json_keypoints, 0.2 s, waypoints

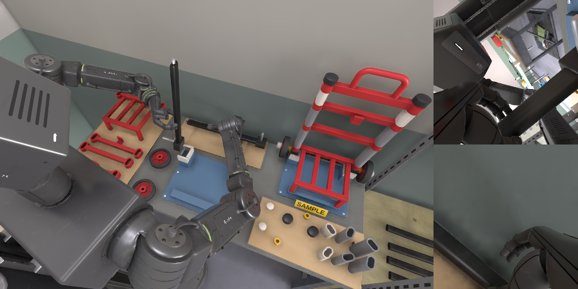R 647 -46 71, 12 2 -99, 97 21 12, 43, tips 13 12 104, 20 67 106, 5 67 105, -8 33 56, -18 33 50. L 428 66 277, 26 -96 -13, 96 27 -3, 27, tips 12 -19 104, 19 -59 105, 5 -59 105, -8 -36 47, -18 -35 43. Base. Camera 71 -330 890, 47 31 -83, 54 -84 0
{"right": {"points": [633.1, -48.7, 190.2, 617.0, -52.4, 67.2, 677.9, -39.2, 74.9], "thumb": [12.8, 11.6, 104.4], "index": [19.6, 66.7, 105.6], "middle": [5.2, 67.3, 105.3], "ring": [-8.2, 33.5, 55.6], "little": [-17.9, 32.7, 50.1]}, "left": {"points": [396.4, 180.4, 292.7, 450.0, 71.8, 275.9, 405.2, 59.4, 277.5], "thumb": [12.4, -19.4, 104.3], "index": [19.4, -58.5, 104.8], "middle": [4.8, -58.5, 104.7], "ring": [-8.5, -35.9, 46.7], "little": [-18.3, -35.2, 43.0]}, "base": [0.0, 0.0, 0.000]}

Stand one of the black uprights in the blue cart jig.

{"right": {"points": [633.0, -49.0, 190.6, 617.9, -52.1, 67.6, 677.7, -39.2, 75.4], "thumb": [12.9, 11.5, 104.5], "index": [19.6, 66.8, 105.6], "middle": [5.2, 67.5, 105.2], "ring": [-8.3, 33.5, 54.7], "little": [-17.5, 32.6, 49.5]}, "left": {"points": [404.2, 186.0, 261.3, 443.5, 71.9, 252.0, 412.3, 65.6, 251.9], "thumb": [13.8, -36.9, 99.7], "index": [18.6, -49.9, 102.5], "middle": [4.6, -50.0, 101.9], "ring": [-8.8, -34.4, 47.9], "little": [-17.8, -34.7, 43.1]}, "base": [0.0, -0.2, 0.000]}
